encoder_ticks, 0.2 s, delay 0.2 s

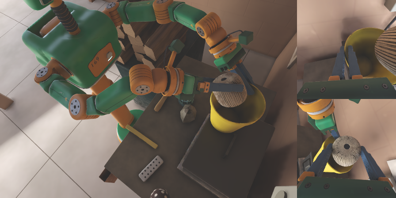R joints 95 8 -57 55 -109 54 -41, 587 57 461, 68 61 -40, 69 -34 64, 71. L joints 101 20 -85 44 -101 50 21, 652 130 383, 79 -20 -58, -17 -98 10, 8. Torso joints 942. Camera 608 -222 870, -37 30 -88, 81 57 -15
3134,2135,1399,2679,802,2666,1580,71,3197,2277,1087,2552,898,2616,2283,8,942

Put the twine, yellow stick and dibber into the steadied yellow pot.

3138,2090,1380,2614,753,2676,1776,65,3196,2276,1086,2551,897,2614,2283,5,942
